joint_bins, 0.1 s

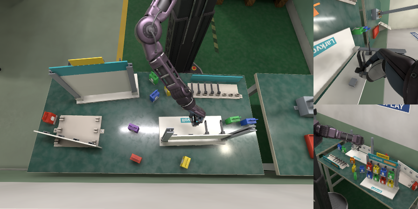R joints 51 52 -91 76 -49 3 63, 554 -245 171, 63 -18 -76, 27 96 -1, 4, tips 13 27 104, 13 49 106, 6 38 53, -9 35 47, -18 35 43. Torso joints 823. Base. Camera 659 -509 920, -32 14 -94, 30 95 4

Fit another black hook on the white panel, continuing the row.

126 124 139 116 130 139 121 0 128 128 128 128 128 128 128 128 128 128 128 128 128 128 128 128 128 128 128
